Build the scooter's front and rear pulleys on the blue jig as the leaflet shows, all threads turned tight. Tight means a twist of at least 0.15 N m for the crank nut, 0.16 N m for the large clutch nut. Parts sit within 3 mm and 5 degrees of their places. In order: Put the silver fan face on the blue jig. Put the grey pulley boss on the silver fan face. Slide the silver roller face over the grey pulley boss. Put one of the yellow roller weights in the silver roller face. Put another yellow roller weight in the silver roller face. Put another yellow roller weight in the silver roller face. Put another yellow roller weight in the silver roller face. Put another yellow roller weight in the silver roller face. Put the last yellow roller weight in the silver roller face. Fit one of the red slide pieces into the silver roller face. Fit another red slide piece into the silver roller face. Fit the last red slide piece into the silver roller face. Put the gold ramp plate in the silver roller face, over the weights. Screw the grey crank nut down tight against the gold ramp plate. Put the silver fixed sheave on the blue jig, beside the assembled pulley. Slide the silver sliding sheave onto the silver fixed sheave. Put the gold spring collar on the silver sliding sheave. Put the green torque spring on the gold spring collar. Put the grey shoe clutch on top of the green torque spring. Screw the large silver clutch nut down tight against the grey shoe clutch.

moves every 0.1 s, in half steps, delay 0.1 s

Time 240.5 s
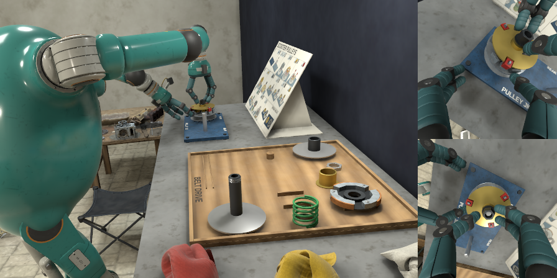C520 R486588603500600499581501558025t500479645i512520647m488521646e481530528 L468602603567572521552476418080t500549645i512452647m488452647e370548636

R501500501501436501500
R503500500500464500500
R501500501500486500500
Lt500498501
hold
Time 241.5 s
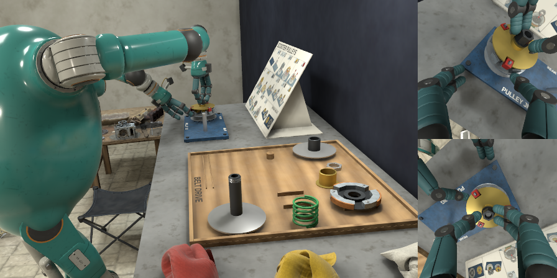C520 R486587603500600500543500590018t500482645i512517647m488518647e481530528 L468602603567572521552476418080t500550646i512452647m488452647e370548636

R501500501500504500500t500504500i500495500m500498500
R501502501500506500500t500504500i500494500m500501500
R501502501500510500500t500499500i500494500m500501500
R503502500499518501500i500493499
R501502501499536501500t500502499i500497498m500498499
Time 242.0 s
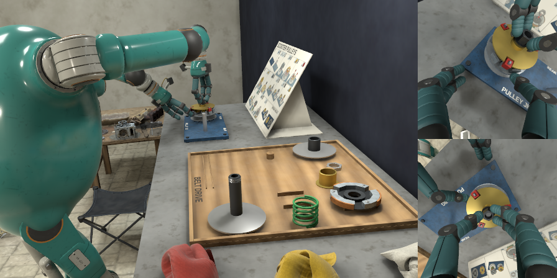C520 R486587603500600500547500588013t500485646i512513648m488516647e481530528 L468602603567572521552476418080t500549646i512452647m488452647e370548636

R501502499499556499500t500508498i500494497m500495498
R501502499499578499500t500512496i500491496m500491497e500508500
R503502500500596500500t500513495i500488495m500490497
R503502500500604500500i500487495 Lt500496501
R503502500499606499500m500492497 Lt500496501
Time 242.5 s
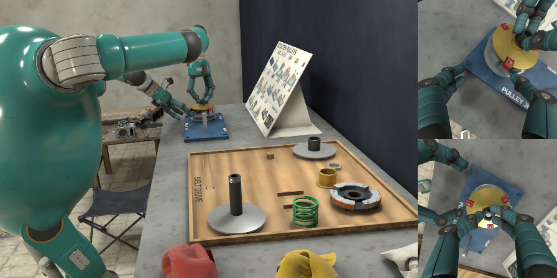C520 R485587603500600500589500545011t500486645i512512647m488515646e481531529 L468602603567572521552476418080t500550645i512452647m488452647e370548636

R501502499497606500500 Lt500496500
R501502499499606501500
R501502499500606500500
R501502499500608500500
R501502499499608501500
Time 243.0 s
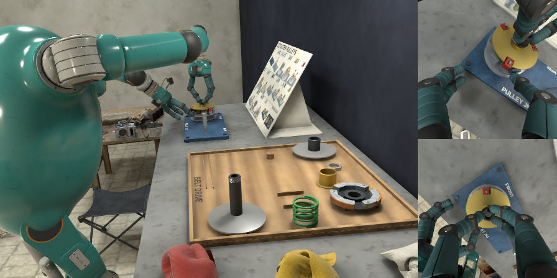C520 R486587604500600500586499449010t500486645i512512647m488514646e480531529 L468602603567572521552476418080t500549645i512452647m488452647e370548636

R500502497499606501500
R500502497499606501500
R499502499499606501500
R499502499499608501500
R499502499500606500500
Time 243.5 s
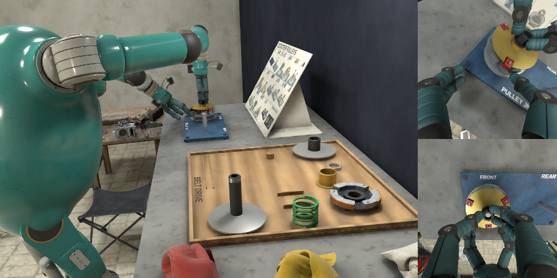C520 R486588604500600499502499400010t500485646i512512647m488514646e480531529 L468602603567572521552476418079t500549645i512452647m488452647e370548636

R499502499500606500500e500510500
R500502500500606500500
R499502501500606500500
R499502501500606500500t500511495i500489495m500494498
R500502500500606500500t500512495
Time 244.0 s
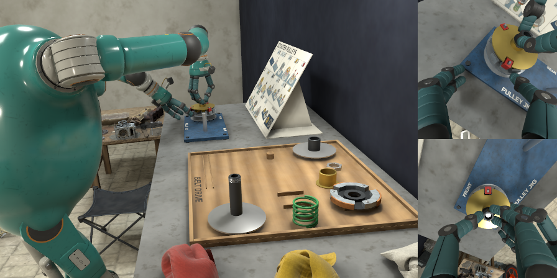C520 R487588603501600499416500445010t500485646i512512647m488514646e480532529 L468601603567572521552476418079t500549645i512452647m488452647e370548635

R500502500500606500500t500513495i500488495m500493498
R499502501500606500500
R499502501500606500500
R501502501500606500500 Lt500497501
R501502501500606500500
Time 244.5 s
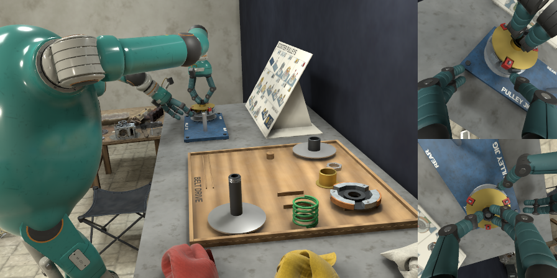C520 R486588603500600499409501541010t500485646i512512647m488514646e480533529 L468602603567572521552476418079t500549645i512452647m488452647e370548635

R501502501501588499500
R501502501501564499500
R501502501500538500500
hold
hold
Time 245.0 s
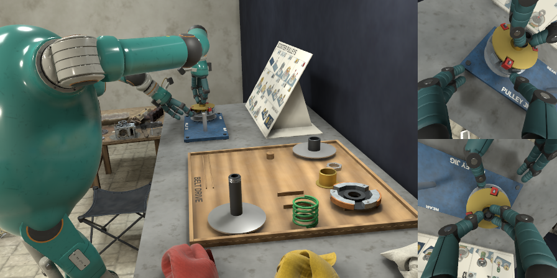C520 R486588603500600499458500591010t500486645i512512647m488514646e481534528 L468601603567572521552476418080t500549646i512452647m488452647e370548635

Rt500511496i500490496m500494498
R504502501500494500500t500504498i500496498m500498499 L503504508
R504502501500486500500t500499500i500501500m500501500 Lt500496500
R503502503499474499500t500498500i500502500m500502500
R503500503499442499500t500497500i500503500m500503500 L503502508
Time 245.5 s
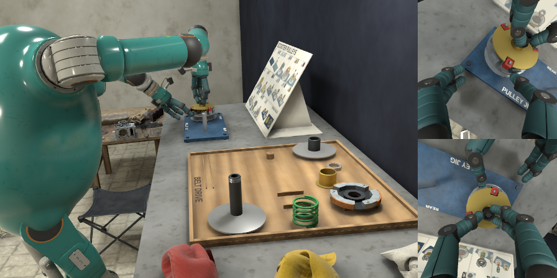C520 R486588603500600500454500589012t500485645i512513647m488515646e481534528 L468602604567572521552476418080t500550646i512452647m488452647e370548636

R501500501500412500500t500496500i500504500m500504500
R501502501500400500500t500494500i500508500m500506500
R501502501500398500500t500496500i500506499m500504500 L502504507
R500502503499398501500m500502500 Lt500495500
R500500503499398501500
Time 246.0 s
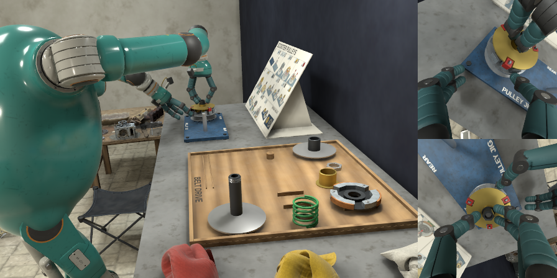C520 R486588603500600499405501531024t500479646i512520647m488521646e480532529 L468601604567572521552476418080t500550646i512452647m488452647e370548636

R500500503500398500500
R501500501500398500500
R501502501500396500500i500499500 Lt500495500
R500502503501396501500
R500500503501398501500
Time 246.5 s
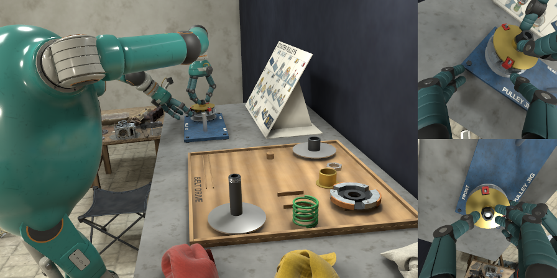C520 R486588603500600499421500439025t500478646i512521646m488521646e480531529 L468601604567572521552476418080t500549645i512452647m488452647e369548636

R499500501500398500500
R499502501500398500500
R499502501500398500500e500506500 Lt500495500
R500500500500398500500
R500502500500396500500
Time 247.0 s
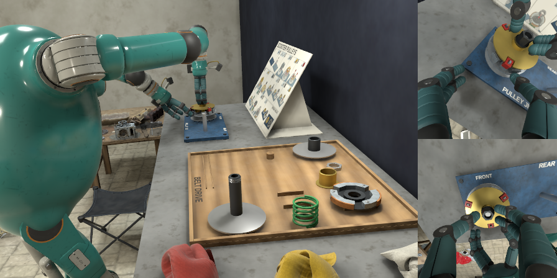C520 R486588603500600499506499400025t500478646i512520646m488521646e480531529 L468602604567572521552476418080t500549645i512452647m488452647e369548636

R501500501500398500500
R500500500500398500500
R500500500500398500500
R500502500500396500500
R500502500500398500500 Lt500495501
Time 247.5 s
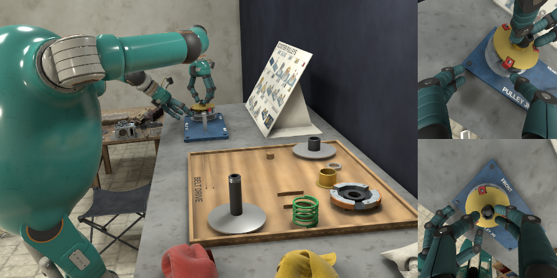C520 R486588603500600499586499450025t500478646i512520646m488521646e480531529 L468601604567572521552476418080t500549645i512452647m488452647e369548636

R500502500499398501500
R500500500499398501500
R500500500500398500500
R503502500500398500500
R503502500500402500500
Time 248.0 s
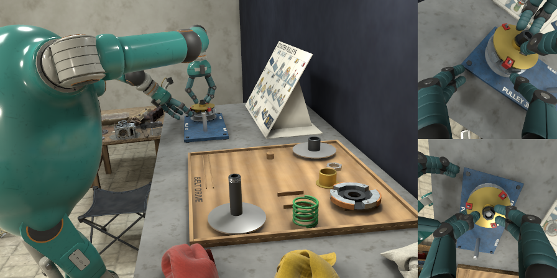C520 R485588603500600499590500544025t500478646i512520646m488521646e481530529 L468601604567572521552476418080t500549646i512452647m488452647e369548636

R503502500500418500500
R503500500500440500500 Lt500495500
R501500501500468500500
hold
hold
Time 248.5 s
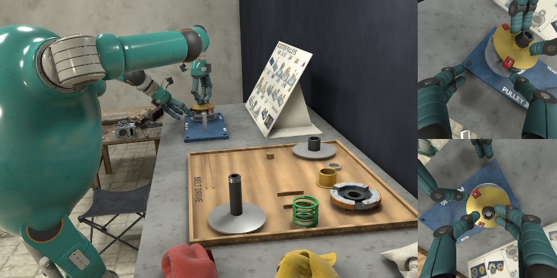C520 R486588603501600499545500589025t500478646i512520646m488521646e481530528 L468601604567572521552476418079t500549646i512452647m488452647e369548636

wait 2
Rt500505500i500496500m500495500
R500502500
Rt500505500i500496500
R501502501499502501500t500505500i500496500m500495500
R501502501499504501500t500505500i500496500m500495500
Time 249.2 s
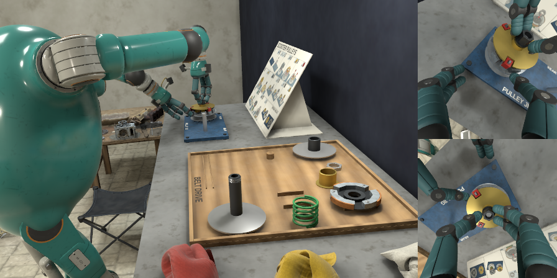C520 R486588603501600499545500589017t500483646i512517646m488517647e481530528 L468601604567572521552476418079t500549646i512452647m488452647e369548636

R501502501500506500500t500505500i500501500m500495500
R501502501500512500500t500503498i500498499m500498499
R501502501500522500500t500507497i500495498m500496498
R500502503500540500500t500511495i500491497m500493497
R500500503500558500500t500511495i500491497m500492497
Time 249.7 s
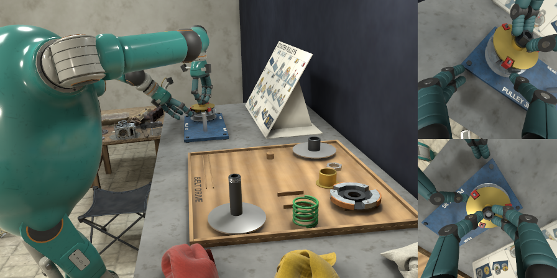C520 R486588603500600499554501584012t500486645i512515646m488514647e481530529 L468601604567572521552476418079t500549646i512452647m488452647e369548636

R500500503500580500500t500512495i500491497
R500500503500598500500t500510496i500493498m500493497 Lt500496500
R500500503500604500500t500508497i500494498m500494498
R500500503500606500500e500508500
R501500501500606500500
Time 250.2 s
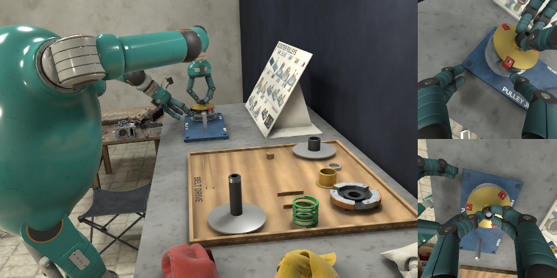C520 R485588603500600499598500521011t500486645i512514646m488514646e481530529 L468602604567572521552476418080t500549645i512452647m488452647e369548636

R501500501500604500500
R501500501500604500500
R501502501500606500500
R501502501500606500500
R503500500500606500500
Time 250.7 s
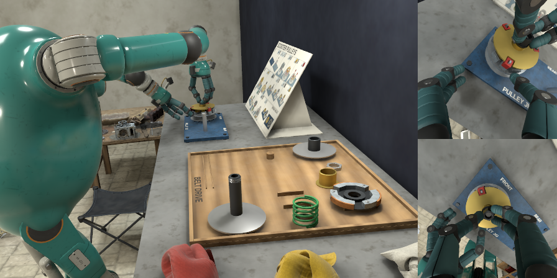C520 R486588604500600500570500429011t500486645i512514646m488514646e480531529 L468601604567572521552476418080t500549645i512452647m488452647e369548636

R503500500499606501500
R503500500499606501500t500510496i500493498m500493498
R501500499499606499500t500512495i500492497m500493497
R501500499499606499500m500492497 Lt500495500
R501500499500604500500
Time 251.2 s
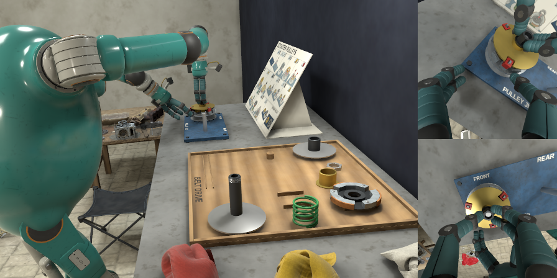C520 R486588604500600499477499403010t500486645i512514646m488513646e480532529 L468602604567572521552476418080t500549645i512452647m488452647e369548636

R501500499500606500500
R501500499500606500500
R501502499500606500500e500510500
R500502497500606500500
R499502499500606500500
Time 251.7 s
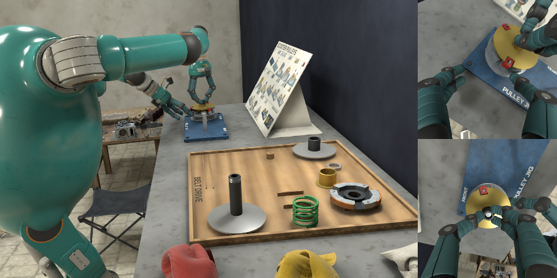C520 R486588603500600499406500467010t500486645i512514646m488513647e480533529 L468601604567572521552476418080t500549645i512452647m488452647e369548636

R499502499499606501500
R499502499499606501500
R499500499499606499500 Lt500496501
R499500499499602499500
R499502499500582500500
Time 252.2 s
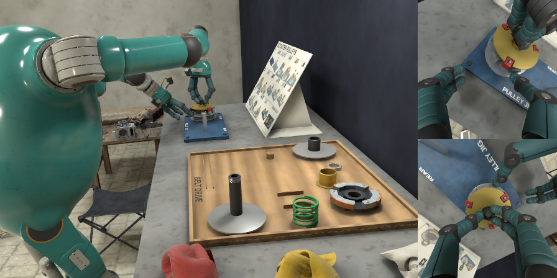C520 R486588603500600499422501562010t500486645i512514646m488514647e480534529 L468602604567572521552476418079t500549645i512452647m488452647e369548636

R499502501500558500500
R499502501500532500500
hold
hold
R500500500499498501500t500509496i500494498m500494497
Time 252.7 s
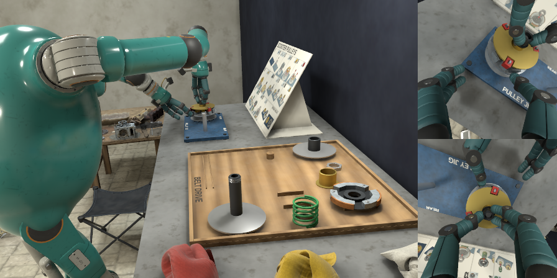C520 R486588603500600500459501591010t500486645i512514646m488513647e481534528 L468602604567572521552476418080t500549646i512452647m488452647e369548636

R500500500499494501500t500503499i500498499m500498499
R499502501500486500500t500499500i500501500m500501500 Lt500496500
R499500501500472500500t500498500i500502500m500502500
R501500501500442500500t500497500i500503500m500504500
R500500503500414500500t500496500i500504500m500505500
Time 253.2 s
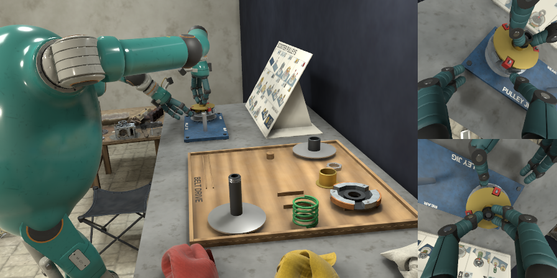C520 R486588603500600499448501586013t500484646i512515646m488515646e481534528 L468602604567572521552476418080t500549646i512452647m488452647e369548636

R501500501500402500500t500494500m500505500
R503500503500398500500t500494499i500503500
R503502503500398500500t500497499m500502500
R501502501500400500500
R501502501500398500500t500501500
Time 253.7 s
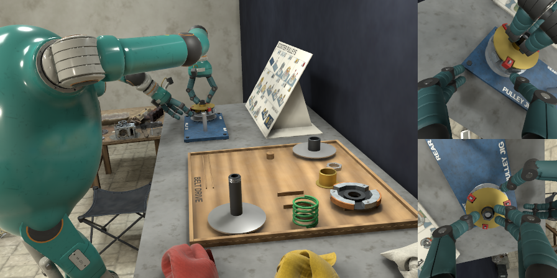C520 R486588603500600499401500513026t500477645i512520646m488521647e480533529 L468602604567572521552476418080t500549646i512452647m488452647e369548636

R500500503500398500500
R500500503500400500500
R500500503500398500500
R500502503500400500500
R499502501500400500500
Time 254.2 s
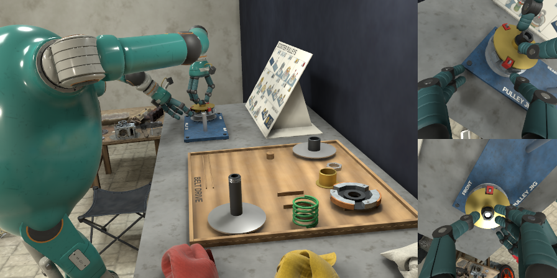C520 R486588603500600499433500426025t500478645i512520646m488521647e480532529 L468602604567572521552476418080t500549645i512452647m488452647e369548636

R500500500500400500500
R501500501500400500500
R500502500500398500500
R499502501500398500500
R500500500500398500500
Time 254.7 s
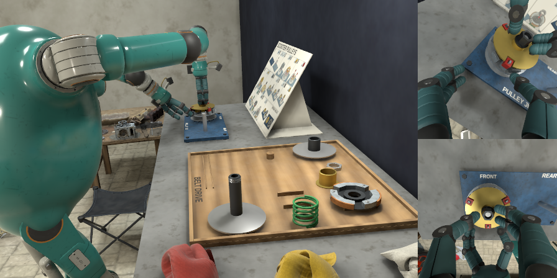C520 R486588603500600499522499403025t500478645i512520646m488521647e480531529 L468602604567572521552476418080t500549645i512452647m488452647e369548636

R500500500500400500500
R500502500500400500500
R500502500499398501500
R500500500499398501500
R501500501500400500500
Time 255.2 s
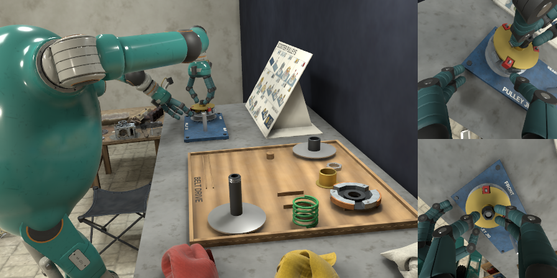C520 R485588603500600499593500463025t500478645i512520646m488521647e480530529 L468602604567572521552476418080t500549645i512452647m488452647e369548636

R503502500500400500500
R501502499500398500500 Lt500497501
R501500499501398501500
R503500500501404501500 Lt500497500
R501502501500422500500 Lt500496500
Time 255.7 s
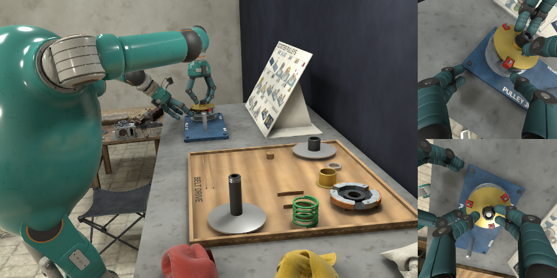C520 R485588603500600499583500556025t500478645i512520646m488521647e481530528 L468602604567572521552476418080t500550646i512452647m488452647e369548636

R501502501500442500500
R501500501500468500500
R503500500500490500500
hold
R500502500
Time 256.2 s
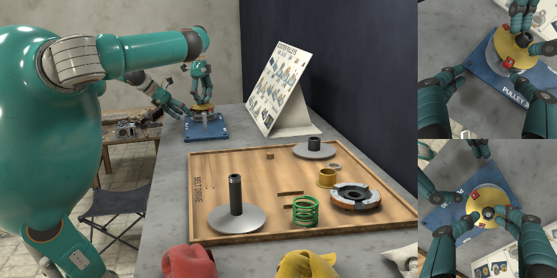C520 R486588603500600500550500586025t500478645i512520646m488521647e481530528 L468602604567572521552476418080t500550646i512452647m488452647e369548636

hold
Rt500503500i500497500m500496500 Lt500496500
Rt500504500i500496500m500495500
Rm500495500
R501500501500502500500t500504500i500496500m500495500
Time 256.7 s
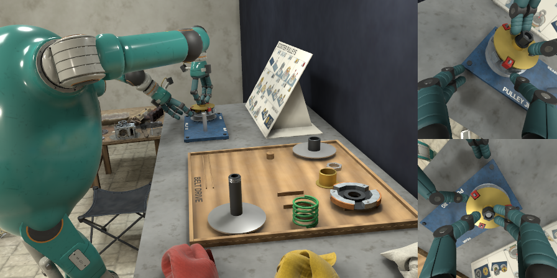C520 R486588603500600500550500586021t500480645i512518646m488518647e481530528 L468602604567572521552476418080t500549645i512452647m488452647e369548636

Rt500504500i500496500m500495500
R501500501499504501500i500496501m500495500
R500502500499506501500t500504501i500501500m500500499
R500502500500512500500t500502499i500498499m500497499e500508500
R500502500500520500500t500506497i500494497m500494497
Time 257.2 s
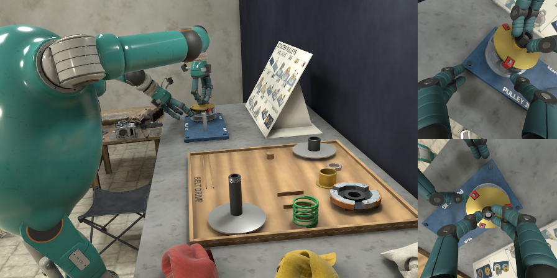C520 R486588603500600499553501585013t500485645i512515647m488514647e481530528 L468602604567572521552476418080t500549645i512452647m488452647e369548636

R501502501500538500500t500509495i500490496m500489496
R500500503499560499500t500510496
R499500501499582499500
R499500501500598500500
R501500501501606501500
